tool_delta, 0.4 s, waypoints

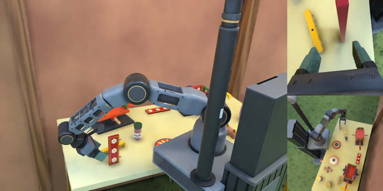R -164 760 976, 62 71 33, 46 1 -89, 74. Base. Camera 1585, 2 44 90, 100 -4 0

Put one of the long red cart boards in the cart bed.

R506519507500500500460 B500500500
